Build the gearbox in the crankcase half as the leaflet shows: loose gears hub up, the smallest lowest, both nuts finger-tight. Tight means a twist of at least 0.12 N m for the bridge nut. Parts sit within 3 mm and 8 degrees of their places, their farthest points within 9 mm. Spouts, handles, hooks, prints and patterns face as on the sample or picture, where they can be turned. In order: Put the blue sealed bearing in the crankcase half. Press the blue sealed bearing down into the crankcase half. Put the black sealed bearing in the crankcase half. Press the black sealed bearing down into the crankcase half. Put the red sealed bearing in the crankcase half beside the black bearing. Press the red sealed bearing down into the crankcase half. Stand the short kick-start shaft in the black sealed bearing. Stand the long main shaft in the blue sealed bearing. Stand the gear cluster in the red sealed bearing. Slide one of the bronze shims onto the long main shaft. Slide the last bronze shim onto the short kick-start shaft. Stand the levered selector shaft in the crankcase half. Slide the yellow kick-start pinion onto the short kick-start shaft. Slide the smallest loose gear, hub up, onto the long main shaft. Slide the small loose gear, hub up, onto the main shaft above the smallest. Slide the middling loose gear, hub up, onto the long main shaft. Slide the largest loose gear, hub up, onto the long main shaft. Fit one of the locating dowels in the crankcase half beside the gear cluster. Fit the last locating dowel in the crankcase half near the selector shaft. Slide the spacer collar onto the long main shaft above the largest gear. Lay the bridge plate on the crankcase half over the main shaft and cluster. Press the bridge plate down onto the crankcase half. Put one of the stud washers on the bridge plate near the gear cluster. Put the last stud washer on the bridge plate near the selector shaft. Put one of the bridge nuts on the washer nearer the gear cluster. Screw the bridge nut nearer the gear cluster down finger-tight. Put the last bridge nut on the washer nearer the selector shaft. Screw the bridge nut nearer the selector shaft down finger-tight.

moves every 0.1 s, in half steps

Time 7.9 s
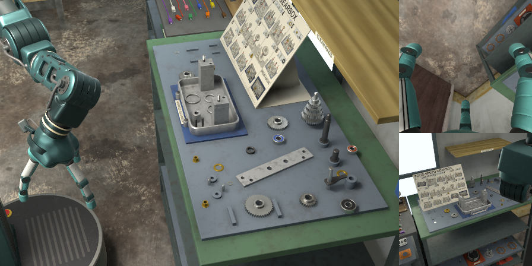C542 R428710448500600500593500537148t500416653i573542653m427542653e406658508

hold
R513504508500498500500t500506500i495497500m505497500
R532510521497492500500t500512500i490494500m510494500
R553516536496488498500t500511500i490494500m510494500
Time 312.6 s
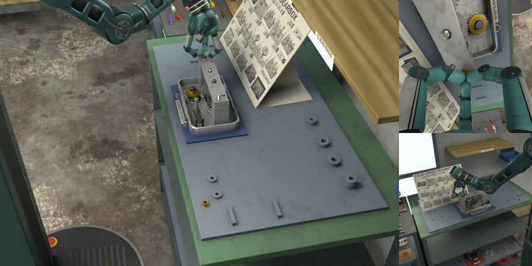C542 R504732604501600501427500569004t500490634i509505634m491505634e445681570

R503500500497600502500t500495506i504502505m496502505
R503496500497520502500i504502504m496502504
R500492500498434501500
R496494498500392500500t500499501m500500499
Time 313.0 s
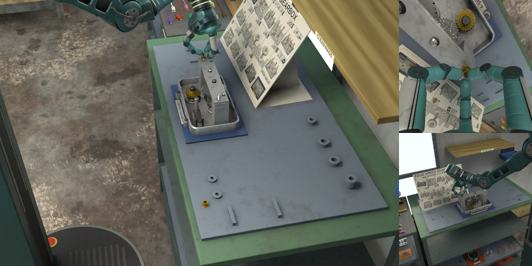C542 R505731605500600500440500580012t500485640i512507638m487507639e447678572

R495496496500384500500t500502498m502499498
R496498495500386500500t500502497i499499499
R500502497500386500500i498499498
R502508499500384500500
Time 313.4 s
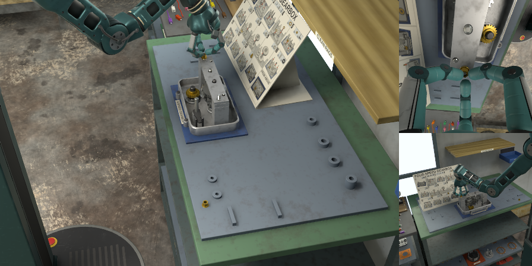C542 R504730604499600500401499516010t500487637i512507638m489506637e439688562

R502514499502400499500
R500516497502482499500
R499518498500570500500
R497516500498610501500
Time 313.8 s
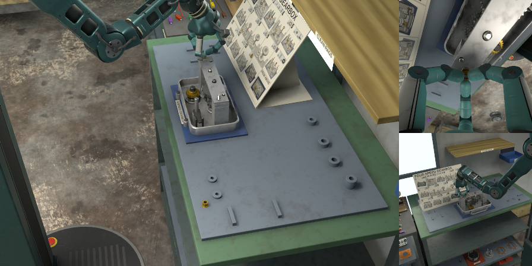C542 R504732604500600500402501478009t500488635i511506637m489507637e438690560

R497516500498618501500m501499499
R500514500498618501500t500498502i497498498m503498498
R500512500497618502500t500500501i495497497m505497497
R501506502497618502500
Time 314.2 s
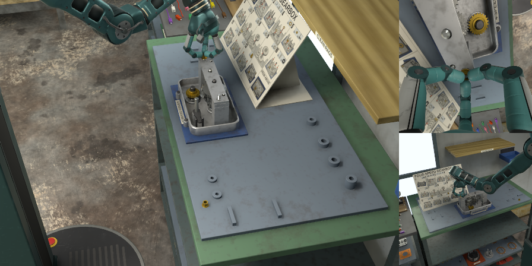C542 R504733604500600501427499568008t500489633i511507636m489506636e445681570

R501498502498602501500
R502492499497522500500
R500488497497436500500i495497497
R499488496499394498500t500502500i494496496m504498498
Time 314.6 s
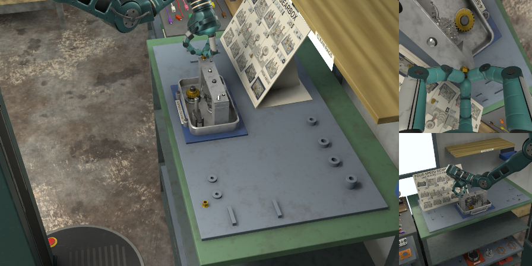C542 R504732605499600500439499579005t500489635i511506637m493504634e447678572

R500490493499386498500t500499502i500500499m497502502
R500498493498386501500i503502502
R500502497500408500500i503502502
R503502500500454497500
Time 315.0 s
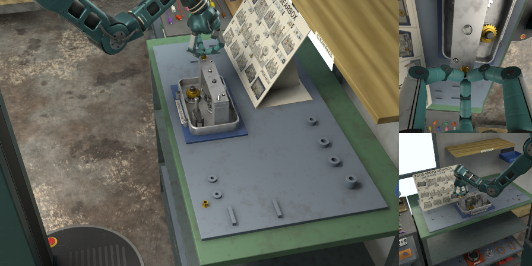C542 R504730604499600500401499511006t500488636i510506636m490506636e440688563

hold
hold
R499500498500500500500
R498500497
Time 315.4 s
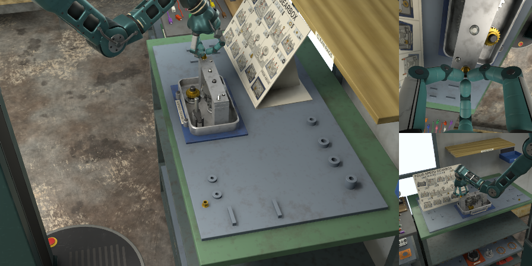C542 R504731604500600500400500506007t500488636i510506636m490506636e439689562

hold
hold
hold
hold
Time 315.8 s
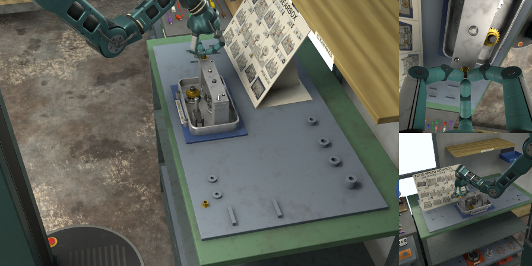C542 R504731604500600500400500506007t500488636i510506636m490506636e439689562

hold
R500498500
hold
hold
hold
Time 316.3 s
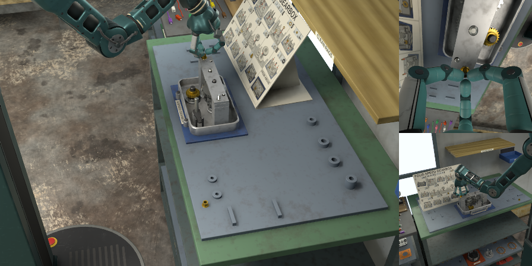C542 R504730604500600500400500506007t500488636i510506636m490506636e439689562

R501500502500472500500
R501498502500442500500
R500500497500432500500
R500502497500436500500
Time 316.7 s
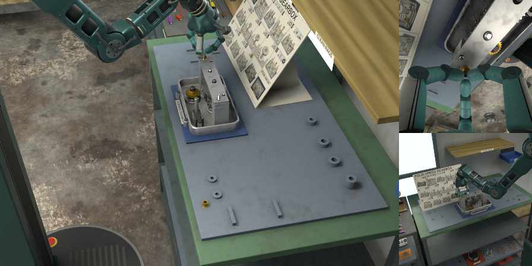C542 R504731604500600499406500466007t500488636i510506636m490506636e438690558

R502508499500460500500
R500514500500494500500
R498518501500546500500
R497518500501592502500
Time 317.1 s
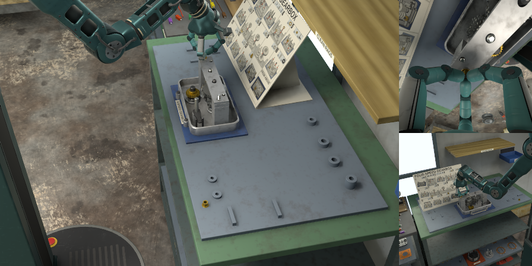C542 R504732604501600500405501469006t500489635i510506636m490506635e438691558

R497518500501612502500
R498516501498616501500t500498502m498501502
R500516503498618501500
R500514503498618501500t500497503i502501503m498501503
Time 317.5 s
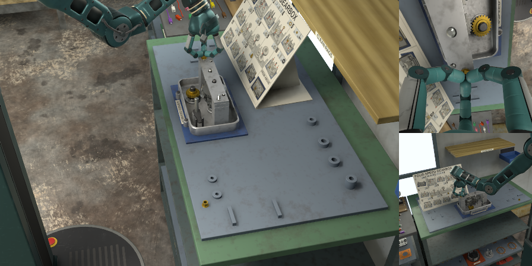C542 R504732604500600501420500560005t500489634i509505634m491505634e442684567

R501508502498618501500t500497504i503502504
R501500502498600501500m497502504
R501494502497520500500t500496505
R500492500497436500500i503502503m497502503
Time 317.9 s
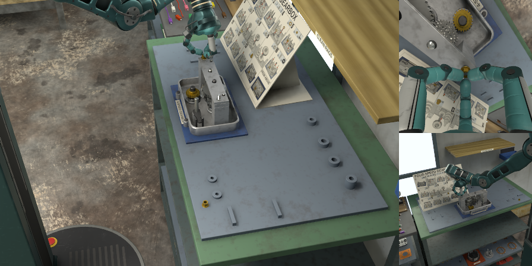C542 R504731605500600500448500585010t500487637i511507638m488507638e449675574

R498494497498394501500m500500499
R496496495500384500500t500499501i500500499
R499498496499386498500t500502498i499499498
R500500497499386498500t500502497i498499498
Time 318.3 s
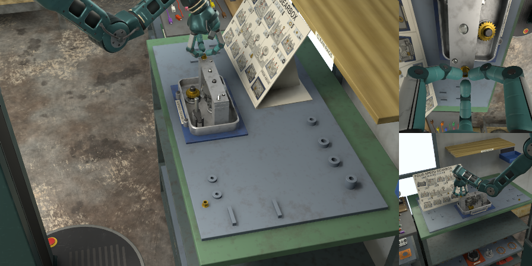C542 R504731604500600499401500516010t500486638i512507637m489507637e441687565

R502508499500386500500m501500500
R502514499500402500500t500501499
R500516497502482499500
R499516498500568500500
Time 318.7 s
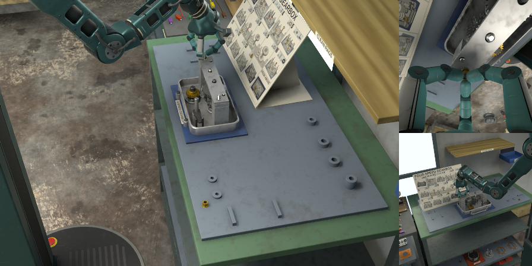C542 R504732604501600501402501478008t500487637i509505635m488507637e438691558

R498516501498608501500m501499499
R498516501498616501500i502501503
R501514502500620500500
R501512502498618501500i503502504
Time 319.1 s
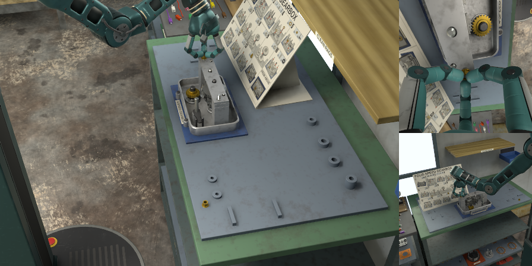C542 R504733604501600501420500559008t500488636i509505634m489507636e442684567

R501506502498618501500i503502505
R501500502498604501500
R501494502497522500500i503502506
R498490501497434500500
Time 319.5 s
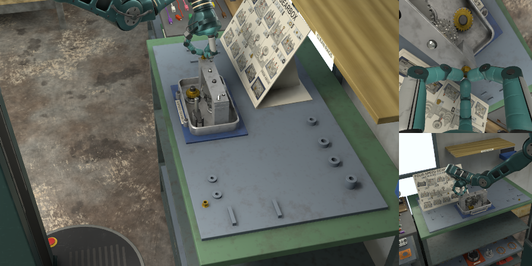C542 R505732605500600501447499585009t500487637i511506637m489506636e449675574

R495492496497394500500i503502504
R495496494497388500500i502501502
R499498496499386498500i501501500
R500500497499384498500i499499497
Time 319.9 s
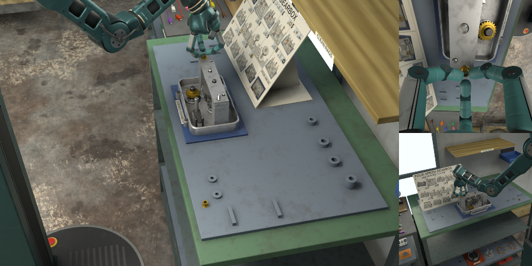C542 R504731605500600500403500526010t500488637i513507640m489506636e441687564

R500508497499386498500i498499497
R502514499500402500500
R502516499500482500500
R499518498500568500500
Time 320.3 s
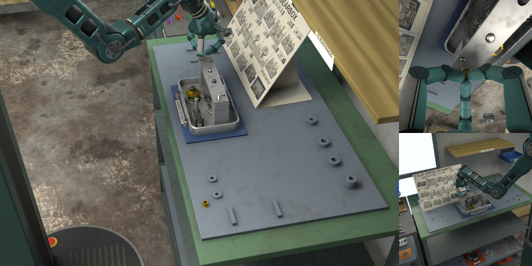C542 R504732604501600500403501478007t500489635i512507637m490506635e438691558

R497516500500610500500
R498516501498618501500t500498502i499499499m499501502
R501514502500618503500t500497503m498501503
R501512502498618501500t500497504
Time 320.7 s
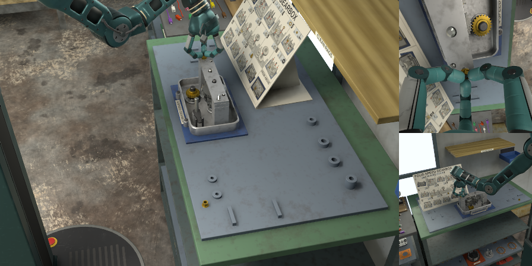C542 R504733604500600501414500550006t500489634i512507637m491505634e442684567

R501508502498618501500m497502504
R503500500497602502500t500496505i498499499
R502494499496522501500t500496505m496502504
R500490500497436500500m496502504
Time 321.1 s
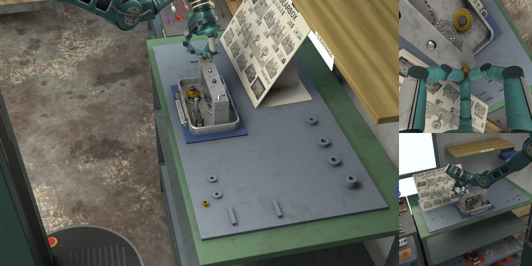C542 R504732605500600501447499585010t500487637i512507637m488507638e449675574

R498492497497396500500m499500500
R498496494497386500500t500499501m501499498
R499498496499384498500t500501498i500500501
R500500497500386500500t500502498
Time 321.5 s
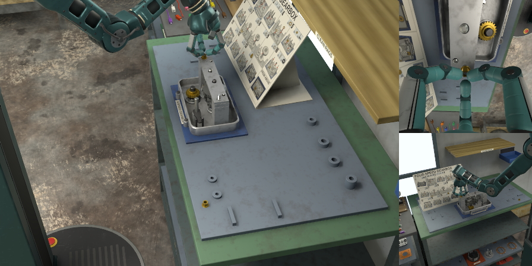C542 R504731605500600500403500526009t500486639i510506636m489507637e441687565

R500508497500386500500t500502498
R502514499499402498500
R500516497502482499500
R499518498501568502500i501501500
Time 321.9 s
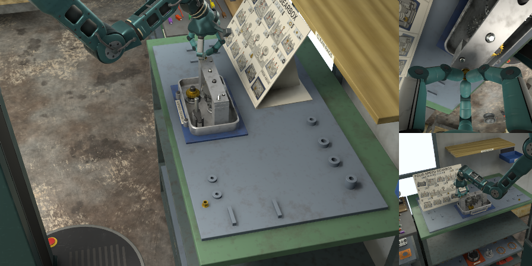C542 R504732604500600501402501478008t500487637i509505634m488507637e438691558

R498516501498608501500
R500514503498616501500i503502503m502499500
R500514503498618501500i503502504
R500512503498620501500i503502505m502499500
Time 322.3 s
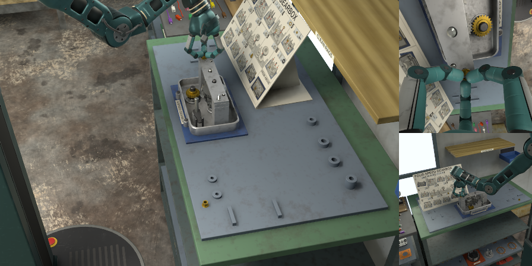C542 R504733604500600501420499559008t500487636i509505633m489507636e443684567

R501506502498620501500
R501498502497602500500i504502506m502499500
R501492502497520500500i504502506
R498490501497436500500m501500500
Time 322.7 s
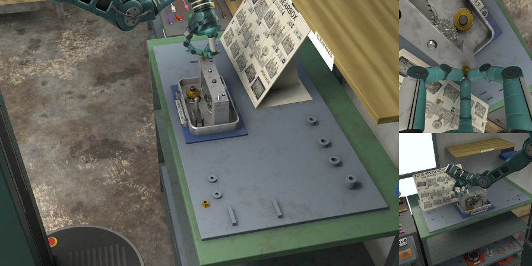C542 R505732605500600501447499585008t500487637i511507637m490506636e449675574

R496492498497396500500m499500500
R496496495497386500500
R498498494499384498500i500500499
R499500496499386498500i498499498
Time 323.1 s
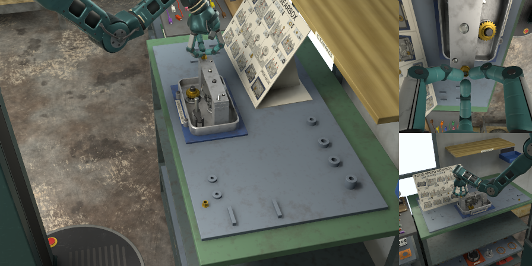C542 R504731604500600500401500515009t500488637i513507639m490506637e441687564

R502500499500386500500i498499497
R502500499500394500500
R502500499500434497500
R502500499
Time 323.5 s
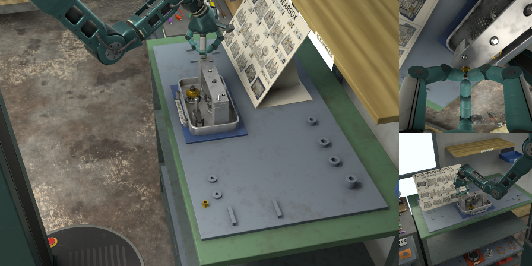C542 R504731604501600500411501455008t500488637i511506637m490506637e438691557

R499500498500496500500
hold
hold
hold
hold
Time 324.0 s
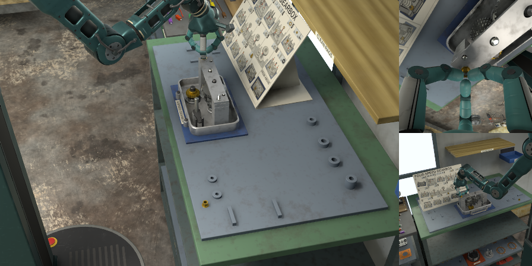C542 R504731604501600500411501455008t500488637i511506637m490506637e438691557

hold
R500502497
hold
R500500500
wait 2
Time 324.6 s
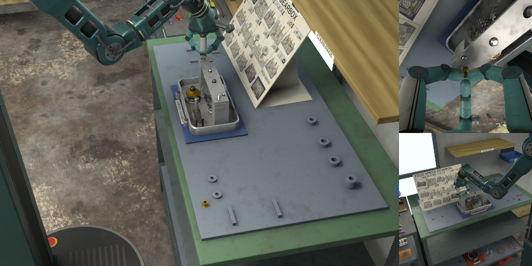C542 R504731604501600500411501455008t500488637i511506637m490506637e438691557

R500508500
R498514501500508500500
R497516500500550503500
R497518500501594502500
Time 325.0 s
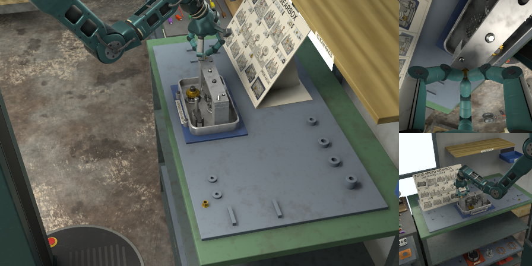C542 R504733604500600500402500479008t500487636i511506637m491505634e438691558

R498516501500614500500
R498514501498618501500m498501503
R501514502498618501500m497501504
R501512502498618501500
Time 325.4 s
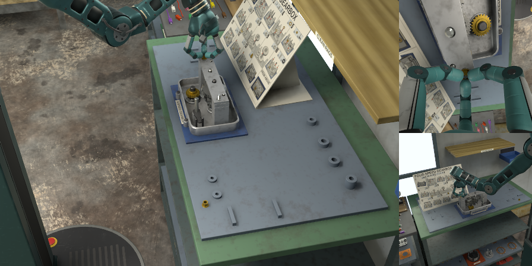C542 R504733604501600501421500562007t500487636i511507636m491505633e443684567

R501506502498620501500m496502505
R500498500498604501500i499499500m496502506
R500492500498520501500t500501500m495503506
R501490502498432501500m495503506
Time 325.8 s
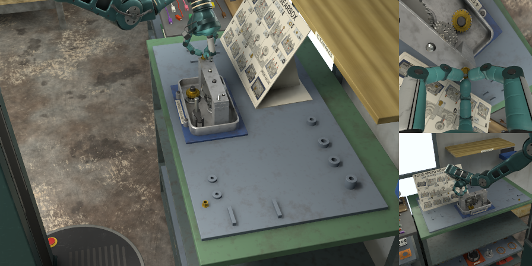C542 R504732605500600500450500587010t500487637i512507637m488507638e449675574

R497492500498390501500m498501502
R498492497500384500500i498499499m501499498
R496498495500382500500m503499497
R499502496499382498500
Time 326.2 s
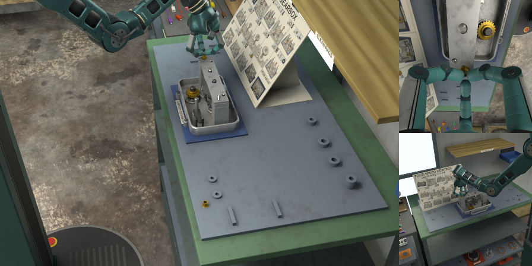C542 R504731604500600500401500517008t500488636i510506636m488507638e441687565

R500508497499382498500i501500500
R502514499500398500500
R502516499500482500500
R499518498500570500500t500499501
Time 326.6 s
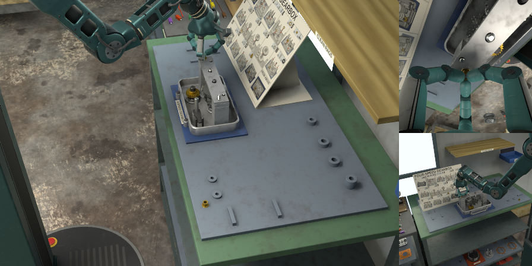C542 R504732604501600500402501479007t500489635i510506635m489506637e438691558

R498518501500610500500m501500499
R498516501500620503500t500497502i501501502
R498514501500622503500t500497503i502501503
R500514500498622501500t500497504i502501504
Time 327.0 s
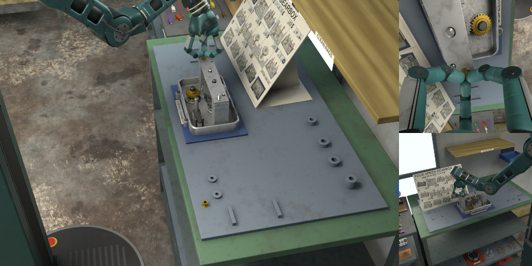C542 R504733604500600502421499562006t500489634i509505634m489506636e443684567

R501508502498620501500t500496505
R500500500497604502500i503502505
R500494500496522501500t500496505
R499492498496434501500i503502504
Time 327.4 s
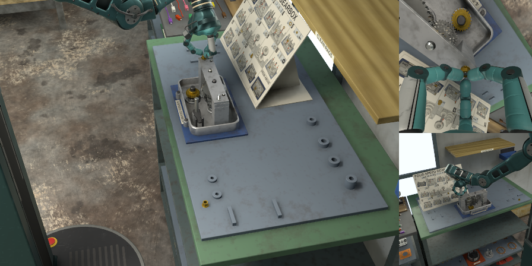C542 R504732605500600501450499587009t500487637i511506638m489506636e449675574

R496494495497392500500
R495496494499384498500
R498498494499384498500t500501498i500500499
R500500497499382498500t500502497i499499497
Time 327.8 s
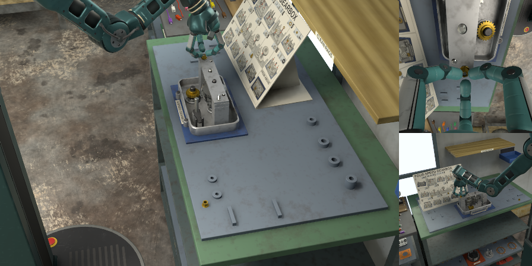C542 R504731604500600500401500517010t500486638i512507639m489506636e441687565

R502508499500382500500
R503514498500398500500
R502516499500482500500
R499516498500570500500
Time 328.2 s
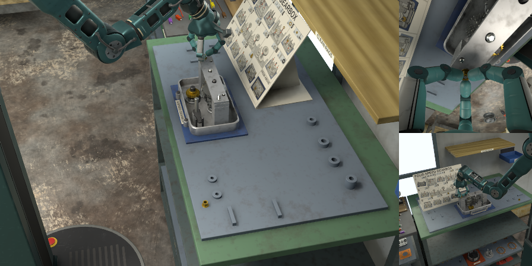C542 R504733604500600500404500471010t500487636i511507636m489507636e438691558

R498514501500610500500
R501508502500620500500i499499500
R501504502497622500500t500502500
R501500502497620500500
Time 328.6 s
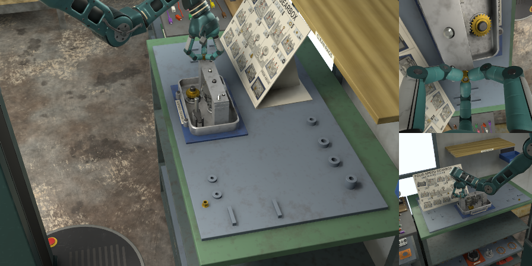C542 R504734605500600501421499562010t500487637i512507637m489507636e442684567

R500494500499620498500
R502488499497604500500t500502500i498499499m501499500
R503482500497522500500
R501480502498432501500t500503499i497498498m502499499
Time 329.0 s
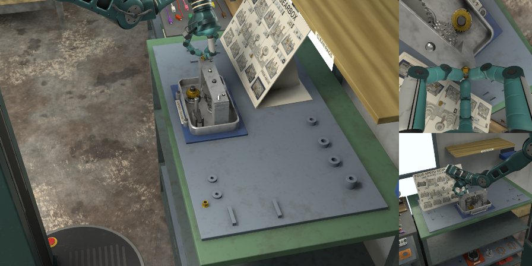C542 R504732605500600500451500587009t500487637i512507637m489506637e450675574

R496490498498390501500t500502499
R496494495499382498500t500502498m500500499
R499500496499382498500t500499499i501500500m499500500
R500502497500382500500t500499500
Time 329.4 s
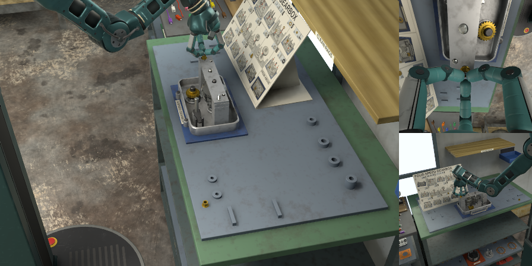C542 R504731605500600500401500516007t500489636i510506636m490506636e441686565

R500508497500384500500
R500514497500400500500
R500516497500482500500
R499518498500570500500t500499501
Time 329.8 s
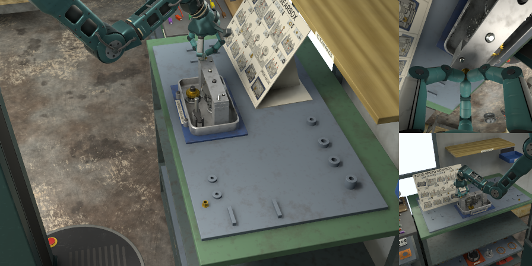C542 R504732604500600500404500471007t500489635i510506635m490506635e438691558

R498518501500610500500
R498516501498618501500t500498502i501501502
R498516501498620501500m499501503
R501514502498622501500t500497503i502501503
